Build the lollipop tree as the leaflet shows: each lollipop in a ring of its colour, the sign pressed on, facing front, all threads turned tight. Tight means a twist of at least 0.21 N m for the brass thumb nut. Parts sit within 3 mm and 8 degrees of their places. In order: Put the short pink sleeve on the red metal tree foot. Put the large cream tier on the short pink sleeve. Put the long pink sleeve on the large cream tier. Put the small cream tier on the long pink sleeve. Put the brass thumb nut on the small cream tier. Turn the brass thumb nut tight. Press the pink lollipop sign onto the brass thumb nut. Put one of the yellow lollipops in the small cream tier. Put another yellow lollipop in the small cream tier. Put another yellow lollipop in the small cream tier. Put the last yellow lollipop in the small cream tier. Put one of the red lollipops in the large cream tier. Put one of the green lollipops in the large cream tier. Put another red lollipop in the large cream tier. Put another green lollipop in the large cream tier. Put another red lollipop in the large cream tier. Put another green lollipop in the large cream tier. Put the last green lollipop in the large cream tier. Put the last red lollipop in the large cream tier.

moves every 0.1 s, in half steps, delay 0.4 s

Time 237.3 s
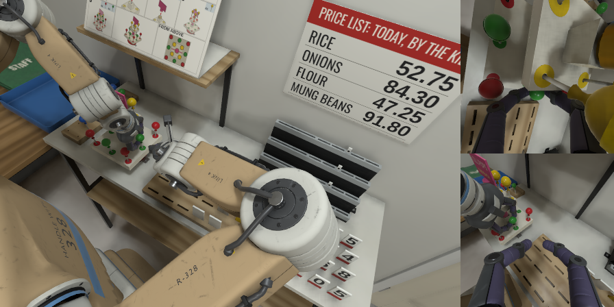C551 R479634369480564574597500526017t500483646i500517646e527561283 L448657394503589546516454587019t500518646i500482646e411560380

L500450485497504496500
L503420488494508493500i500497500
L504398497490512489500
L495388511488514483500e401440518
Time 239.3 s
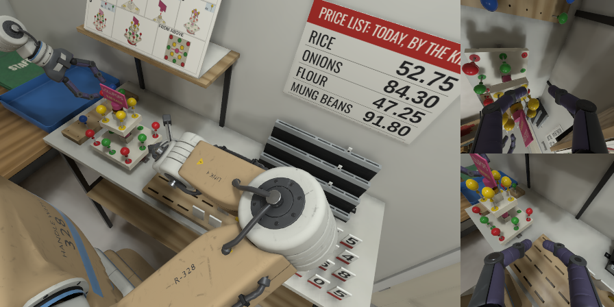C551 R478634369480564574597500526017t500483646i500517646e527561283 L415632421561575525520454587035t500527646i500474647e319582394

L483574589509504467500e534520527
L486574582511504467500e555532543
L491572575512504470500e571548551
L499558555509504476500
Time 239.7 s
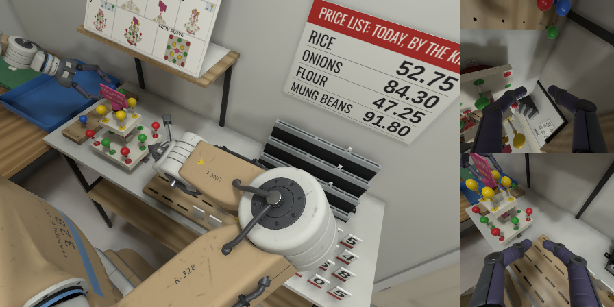C551 R478634369480564574597500526017t500483646i500517646e527561283 L412647439576560526512448584035t500527646i500474647e313595390

L505540533507504481500
L509522513504502486500
L509512504502500492500
hold
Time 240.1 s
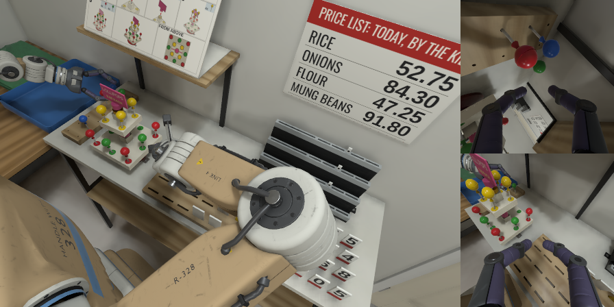C551 R478634369480564574597500526017t500483646i500517646e527561283 L409662458587541526503441581035t500527646i500474647e322601397

L504498500501500498500
L504496497501500498500
hold
hold
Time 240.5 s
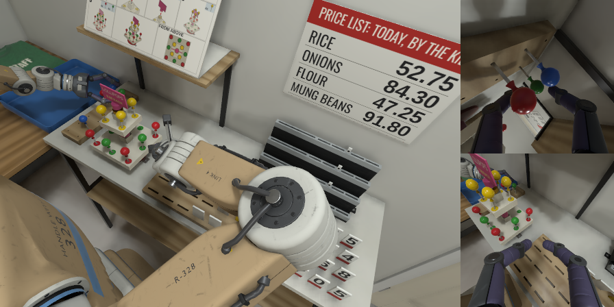C551 R478634369480564574597500526017t500483646i500517646e527561283 L409669463591531525499439579035t500527646i500474647e330610401

hold
hold
hold
L503494495
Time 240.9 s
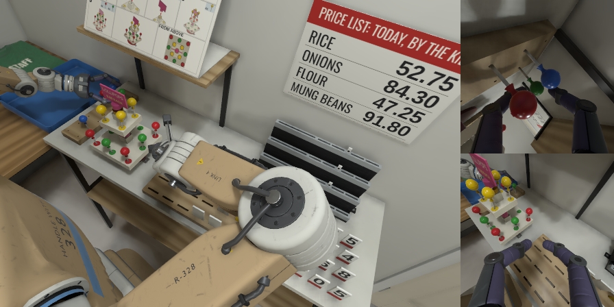C551 R478634369480564574597500526017t500483646i500517646e527561283 L410669463592530526498438579035t500527646i500474647e331611401

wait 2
L502496496
hold
Lt500495500i500505500
L509498500
L517502501t500495500i500505500
L515502500t500494500i500505500
L507500499t500495500i500505500
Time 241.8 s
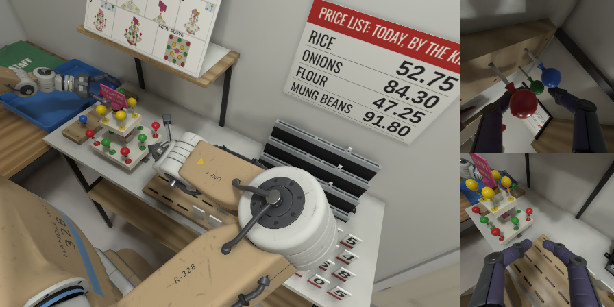C551 R478634369480564574597500526017t500483646i500517646e527561283 L410668463592530526498439579035t500526646i500475647e331611401

Lt500499500i500501500
Lt500496498i500506498
Lt500493497i500510496
Lt500490496i500513495
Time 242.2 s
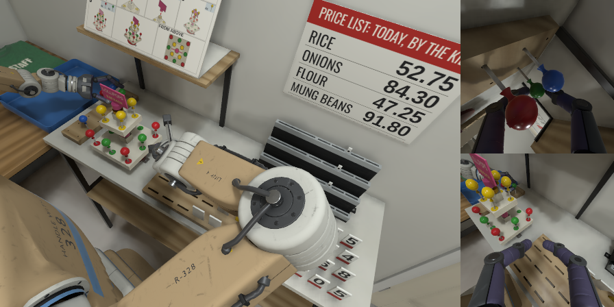C551 R478634369480564574597500526017t500483646i500517646e527561283 L413669463592530526498439579023t500520647i500480647e333612401

L502494496
L499484497
L499472497i500513496
L499466497
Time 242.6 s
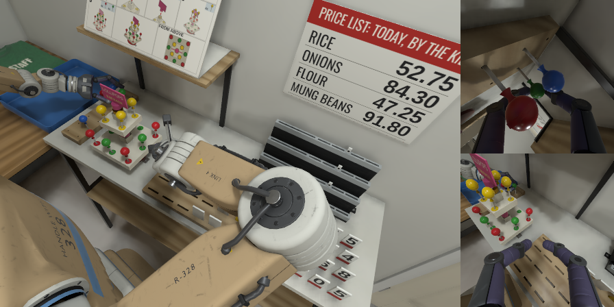C551 R478634369480564574597500526017t500483646i500517646e527561283 L413669463592530526498439579021t500519646i500481646e333612402

L503464495500502500500
L511464485502512501500
L520466472502522501500
L530468459502532501500
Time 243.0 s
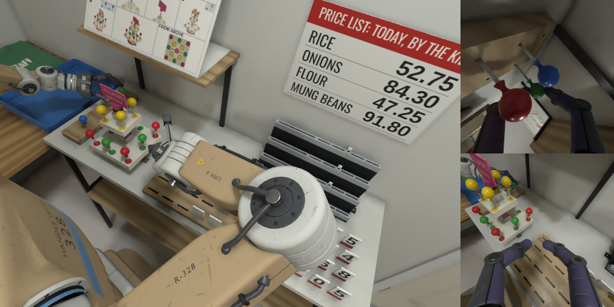C551 R478634369480564574597500526017t500483646i500517646e527561283 L413667463592530526498439579021t500519646i500481646e332610401

L538470452502536501500
L542472447502538501500
L542472447503538499500
L543474445503538499500
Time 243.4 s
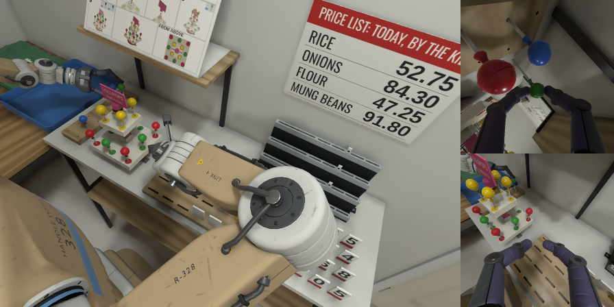C551 R478634369480564574597500526017t500483646i500517646e527561283 L415660460594530517506438578020t500519646i500481646e330606401

L543476445501538498500
L546478444500540500500
L547480442501540498500
L547482442501538498500
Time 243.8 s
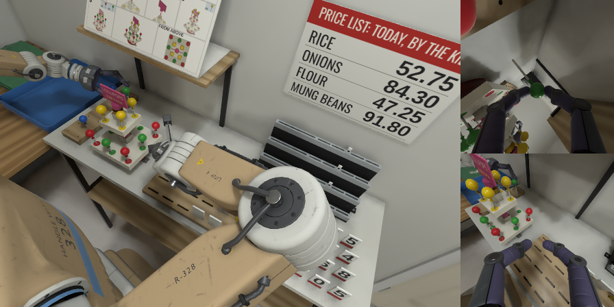C551 R478634369480564574597500526017t500483646i500517646e527561283 L424655449595530492526437573020t500519646i500481646e335604404

L544486443501536498500
L541490440500536500500
L536498433500534500500
L524502438499526502500
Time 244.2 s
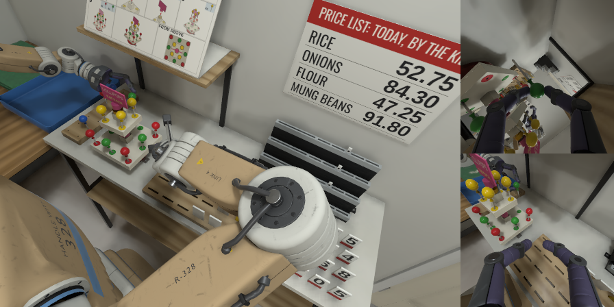C551 R478634369480564574597500526017t500483646i500517646e527561283 L433652437589530466545436563020t500519646i500481646e344604407

L513502449498518504500
L503502464498512504500
L501500478498506504500
L500498487
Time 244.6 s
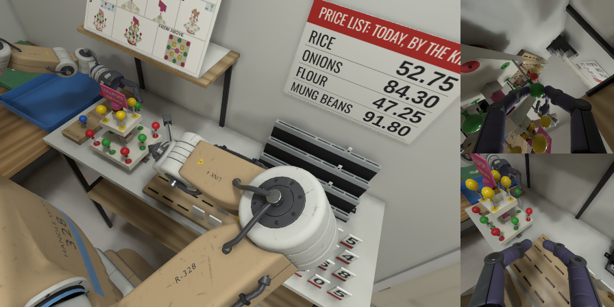C551 R478634369480564574597500526017t500483646i500517646e527560283 L440651425579529446558436550020t500519646i500481646e354605409

hold
L500496496
hold
hold
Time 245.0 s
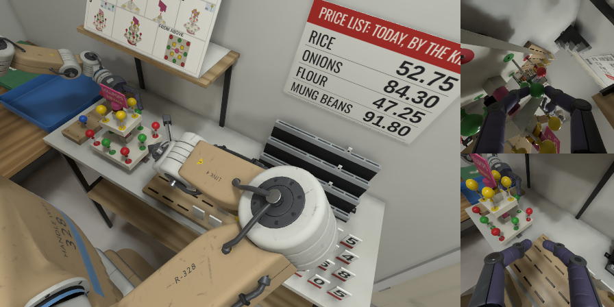C551 R478634369480564574597500526017t500483646i500517646e527560283 L441652419574531440563438547020t500519646i500481646e357604409

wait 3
L499498497
L496500498497500501500
L496502498
L498502499
L499502497
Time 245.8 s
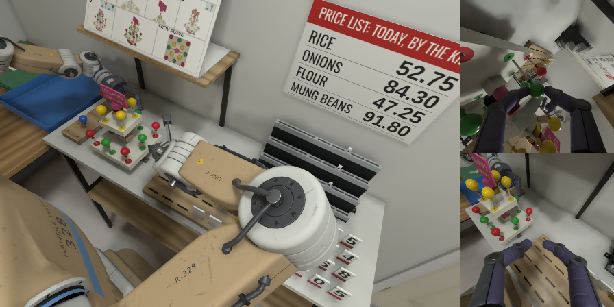C551 R478634369480564574597500526017t500483646i500517646e527560283 L441652419574531440564439547020t500519646i500481646e357603409

L500502496
hold
L500500496
L500502496
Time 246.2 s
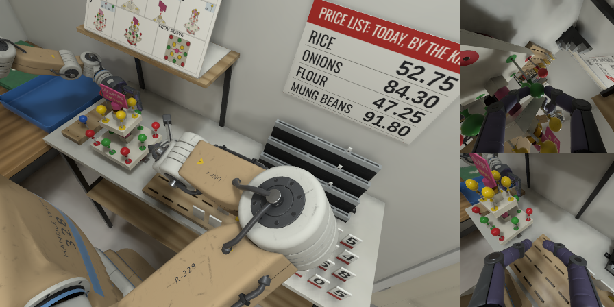C551 R478634369480564574597500526017t500483646i500517646e527560283 L441653419574530439564440548020t500519646i500481646e357605409

L500504496
L499506497
L499508497
L502508496
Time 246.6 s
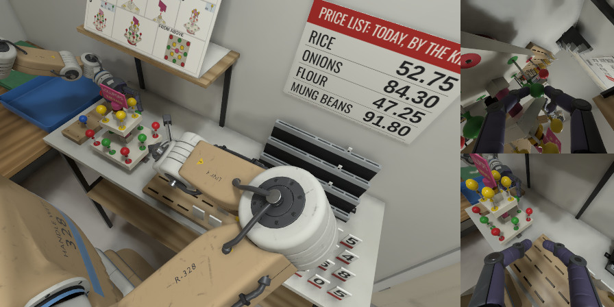C551 R478634369480564574597500526017t500483646i500517646e527560283 L441654419574530439564440548020t500519646i500481646e357605409

L502508496
L500504496
L500502496500500500500
L500498496
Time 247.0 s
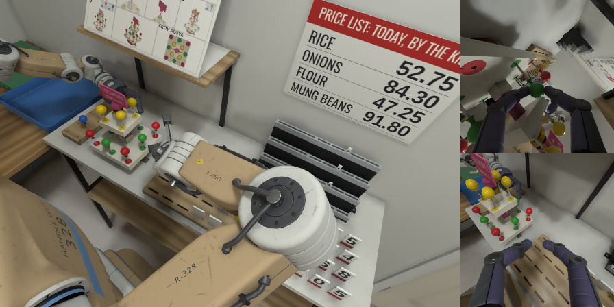C551 R478634369480564574597500526017t500483646i500517646e527560283 L441657419574530439564440548020t500519646i500481646e358607409

hold
hold
L499496497t500496499i500508498
L497496496t500499500i500501500
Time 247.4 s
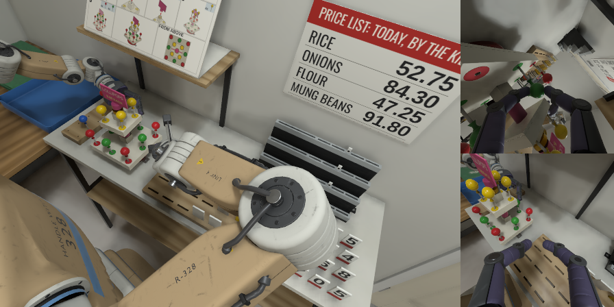C551 R478634369480564574597500526017t500483646i500517646e527560283 L441658419574530439564440548020t500519646i500481646e359608409

L496496498t500502500i500498500
L494494499t500504500i500496500
L480488510499496502500t500506500i500494500
L463482523496490503500t500505500i500495500
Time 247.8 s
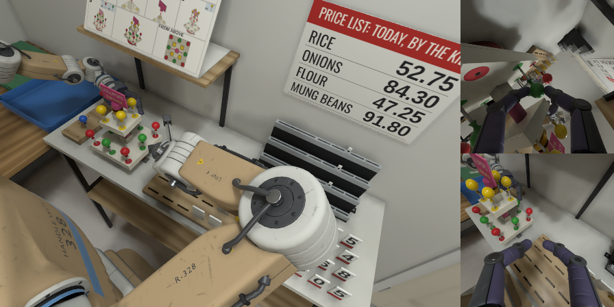C551 R478634369480564574597500526017t500483646i500517646e527560283 L441658419574530439564440548021t500519646i500481647e359608409

L448480531493480506500
L441480532490470507500
L438482533489464508500
L437486535488464508500
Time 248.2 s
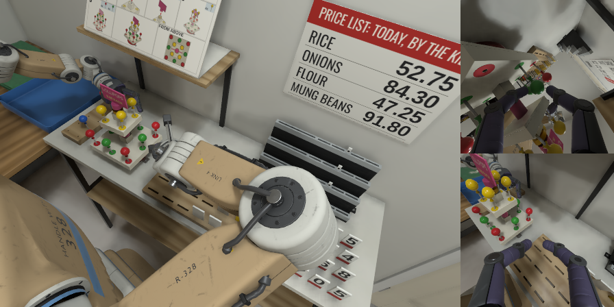C551 R478634369480564574597500526017t500483646i500517646e527560283 L438657421575530441563440549031t500524646i500476647e357608409

L438494539486464507500
L440502543486464507500
L441508546485466504500
L440512549485464504500
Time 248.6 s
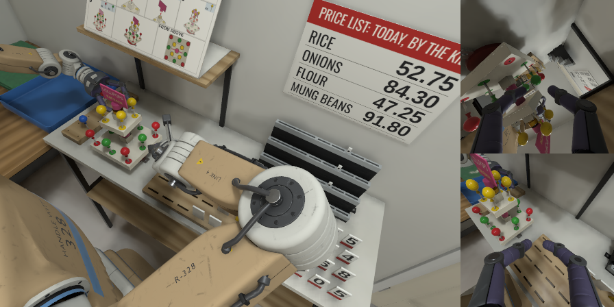C551 R478634369480564574597500526017t500483646i500517646e527560283 L426654429584530455554447566035t500526646i500474647e344604407

L441514550485464504500
L441514550483464503500
L441516550483466503500
L443520546483466503500
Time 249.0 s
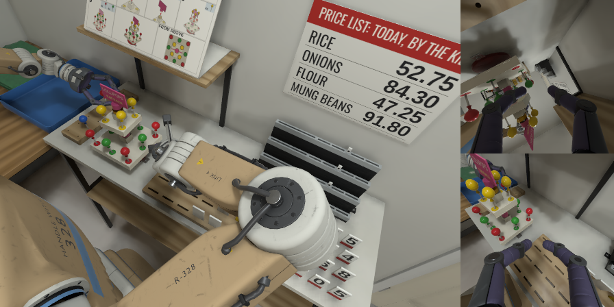C551 R478634369480564574597500526017t500483646i500517646e527561283 L414655440592530474537457582035t500526646i500474647e333604403

L448526540486466502500
L454530532486470502500
L468530521488476501500
L484524510492482503500
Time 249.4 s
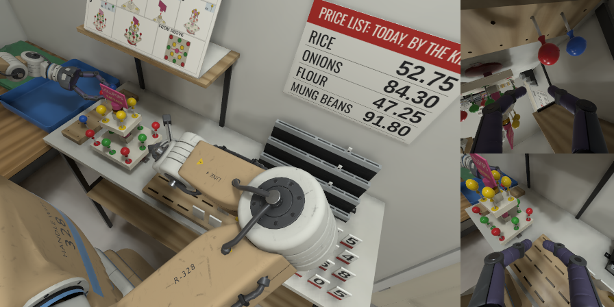C551 R478634369480564574597500526017t500483646i500517646e527561283 L402659452595531494516469594035t500526646i500474647e327607399

L495516502495488502500
L499508497497494501500
hold
L504498497500498500500
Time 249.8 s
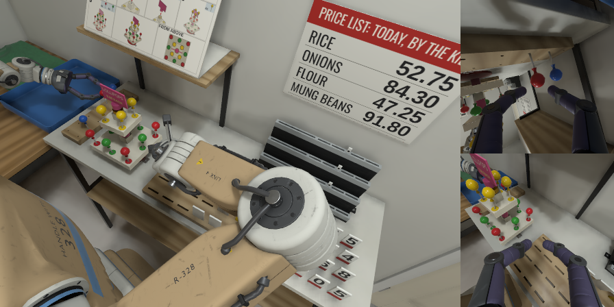C551 R478634369480564574597500526017t500483646i500517646e527561283 L393666459594532509498478597035t500526646i500474647e325611397

hold
hold
hold
L512500499t500495500i500506500
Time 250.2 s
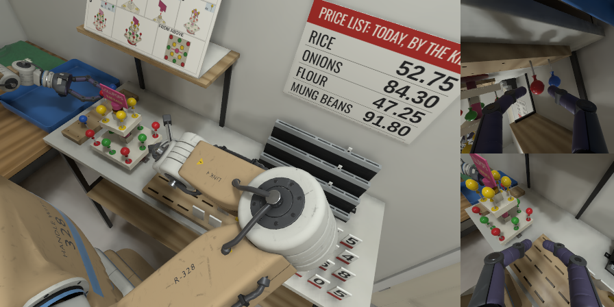C551 R478634369480564574597500526017t500483646i500517646e527561283 L393668459593533513494480598035t500526646i500474647e324612396

L522504501
L518504499t500495500i500506500
Lt500495500i500506500
L502496496t500495500i500506500
Lt500499500i500503499
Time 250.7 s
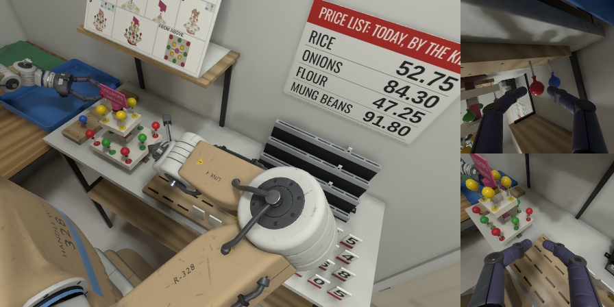C551 R478634369480564574597500526017t500483646i500517646e527561283 L395669459593533513493480598030t500523646i500476647e324612397

Lt500497498i500507497
L500496496t500493497i500512495
L500494496t500491497i500513495
L500484496t500491497
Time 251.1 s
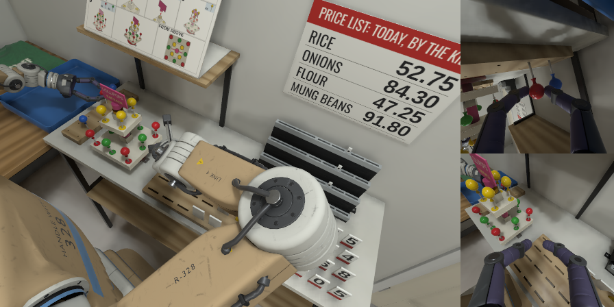C551 R478634369480564574597500526017t500483646i500517646e527561283 L396670460593533513493480598022t500519647i500481648e326613397

L500470496
L500464496
L503462493500504500500
L517464482500514500500
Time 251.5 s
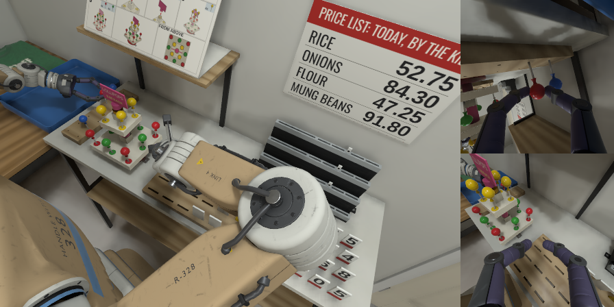C551 R478634369480564574597500526017t500483646i500517646e527561283 L396669460593533513493480598020t500519646i500482646e326613397

L531468466499524502500
L547468451499534502500
L553470443500538500500
L555470438500540500500
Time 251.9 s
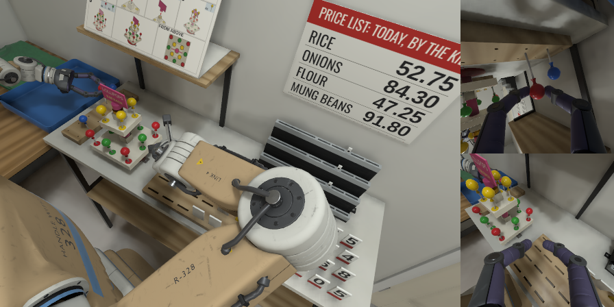C551 R478634369480564574597500526017t500483646i500517646e527561283 L397663459594533512495480598020t500519646i500482646e323609397

L555470438500538500500
L557470438500538500500
L557472438500538500500
L559474439502540501500
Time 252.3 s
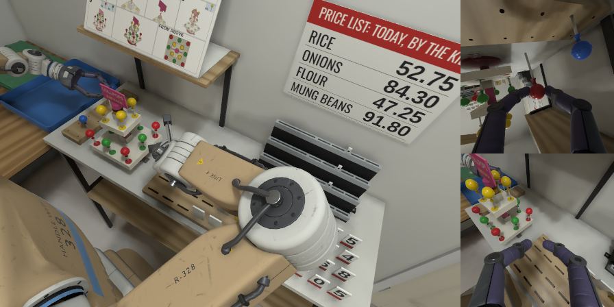C551 R478634369480564574597500526017t500483646i500517646e527561283 L406658449594534489518480596020t500519646i500482646e326605399

L553482443502536501500
L543490454500528500500
L530498468500520500500
L518502480500512500500
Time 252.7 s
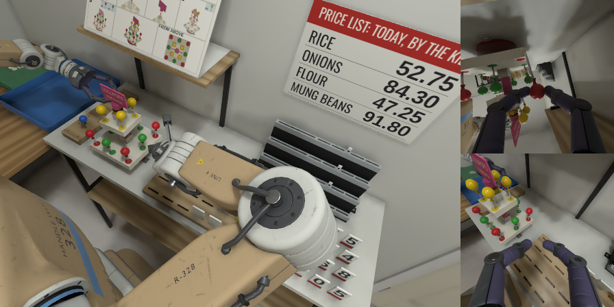C551 R478634369480564574597500526017t500483646i500517646e527561283 L417652436587534465543480588020t500519646i500482646e333602403

L510504487500508500500
hold
hold
hold
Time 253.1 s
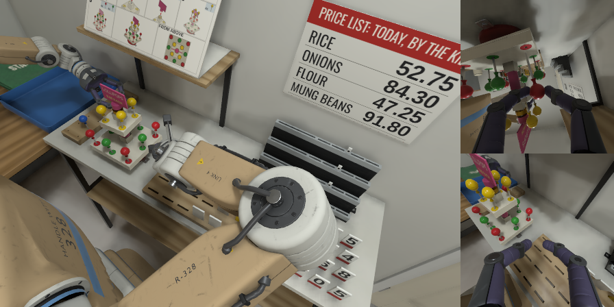C551 R478634369480564574597500526017t500483646i500517646e527561283 L425651427579534449559480578020t500519646i500482646e343600407

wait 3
L499498497504500497500
L497502496508500493500
L497504496511500492500
L499504497
L502504496
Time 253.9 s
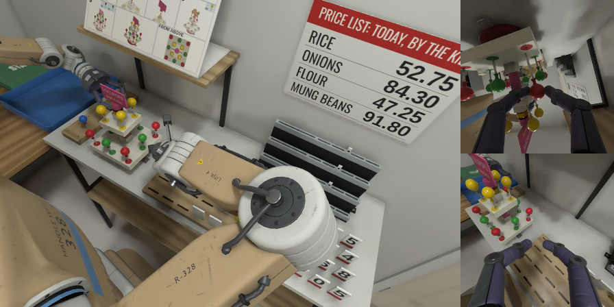C551 R478634369480564574597500526017t500483646i500517646e527561283 L426652427578534448560480577020t500519646i500482646e345601408

L502502496
L500500496
L500500496
L499502497
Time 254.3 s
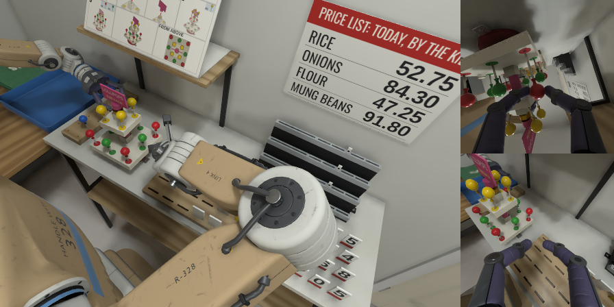C551 R478634369480564574597500526017t500483646i500517646e527561283 L426654427580533449559473576020t500519646i500482646e344602407

L499504497
L500506496
L500508496
L502508496
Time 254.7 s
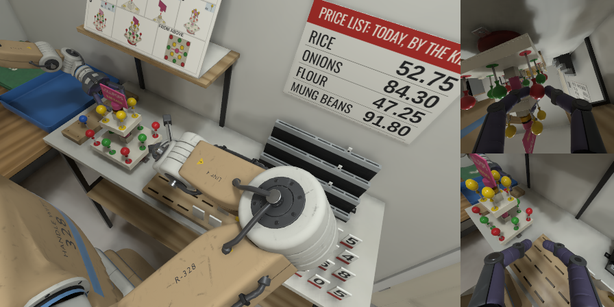C551 R478634369480564574597500526017t500483646i500517646e527561283 L426655427580533449559473576020t500519646i500482646e344602407

L500508496
L500506496
hold
hold
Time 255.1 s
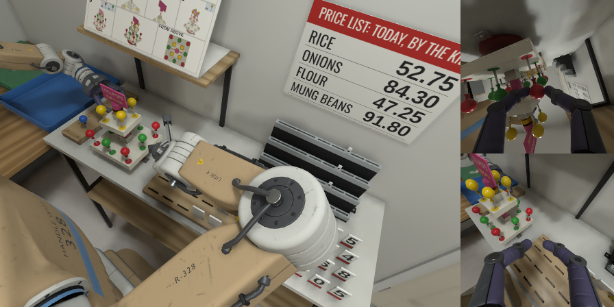C551 R478634369480564574597500526017t500483646i500517646e527561283 L426657427580533449559473576020t500519646i500482646e345604407

hold
hold
L499496497t500495498i500506498
L498494499t500499500i500501500
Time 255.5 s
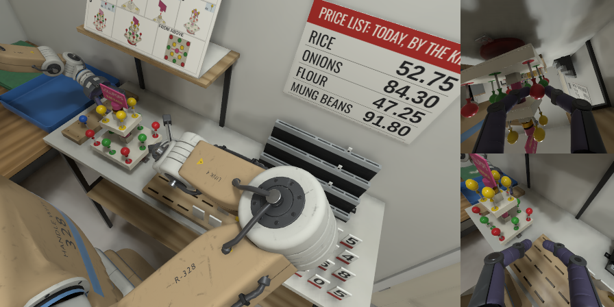C551 R478634369480564574597500526017t500483646i500517646e527561283 L426658427580533449559473576020t500519646i500482646e345605407

L498494499t500502500i500498500
L496494500t500505500i500496500
L481486507t500507500i500493500
L466472517t500505500i500494500
L455450525
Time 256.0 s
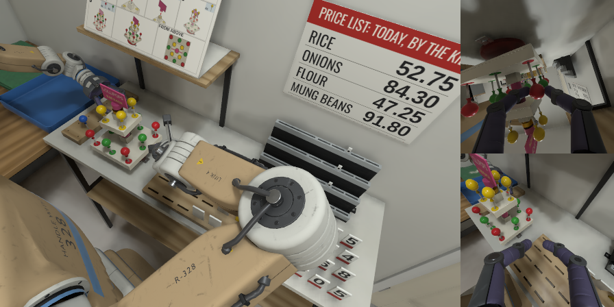C551 R478634369480564574597500526017t500483646i500517646e527561283 L425658427580533449559473576022t500520646i500481647e345605407

L452436526i500499500
L459438521
L469450514
L481468507
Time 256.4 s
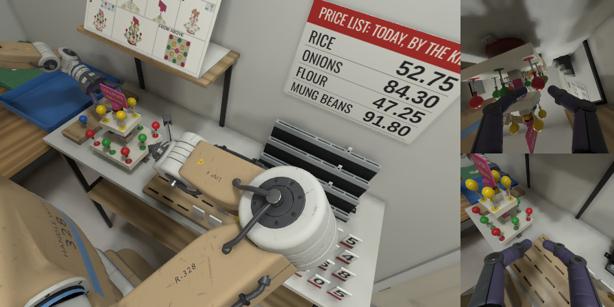C551 R478634369480564574597500526017t500483646i500517646e527561283 L421655430580533449559473576035t500526646i500475647e344604407

L490478502
L496488498
hold
L500496496
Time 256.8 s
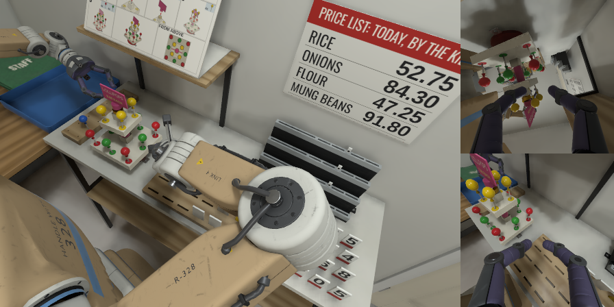C551 R478634369480564574597500526017t500483646i500517646e527561283 L413644435580533449559473576035t500526646i500474647e341598407

hold
hold
hold
hold
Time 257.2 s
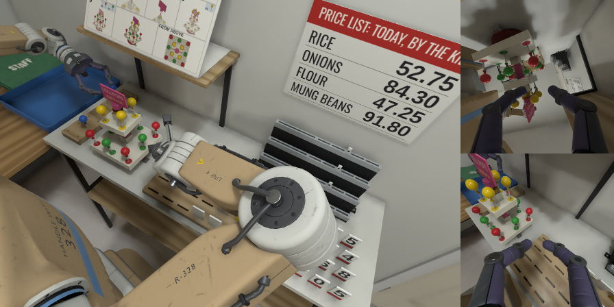C551 R478634369480564574597500526017t500483646i500517646e527561283 L412643436580533449559474576035t500526646i500474647e341597407

hold
hold
hold
hold
